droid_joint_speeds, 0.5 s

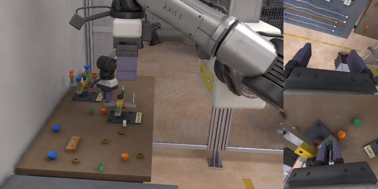R joints 74 60 -97 104 -103 73 -8, 477 -342 962, 0 0 -100, 82 -58 0, 14. L joints 153 72 -122 106 116 -113 34, 380 439 1387, 0 0 -100, 0 -100 0, 94. Torso joints 443. Base. Camera 378 1058 1592, -5 -92 -40, -100 4 4

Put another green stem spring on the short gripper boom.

[0.00, 0.00, 0.00, 0.00, 0.00, 0.00, 0.00, 0.69, 0.00, 0.00, 0.00, 0.00, 0.00, 0.00, 0.00, 0.00, 0.000, 0.000, 0.000, 0.000]
